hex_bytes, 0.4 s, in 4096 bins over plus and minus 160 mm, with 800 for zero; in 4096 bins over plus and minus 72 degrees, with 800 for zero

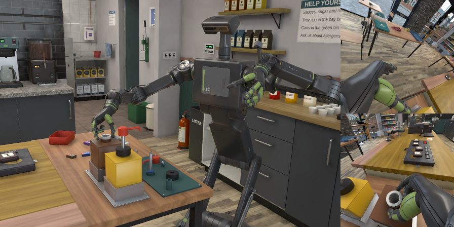R -274 436 1318, 31 77 -55, -87 0 -50, 34, tips 15 13 124, 15 80 126, 6 43 71, -10 40 62, -21 39 57. L 253 200 1148, -86 45 -25, -37 -21 91, 96, tips 15 12 123, 21 -106 124, 4 -106 125, -13 -107 122, -28 -104 102. Base. Camera 613, 1 24 97, 100 -2 0

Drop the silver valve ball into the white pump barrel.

82B7616AE80D7E07E7ADD80282F8008007E180080080380E8017FD80F7FF802816800800800800800800000800800800800800800800800800800800800800800800800800800
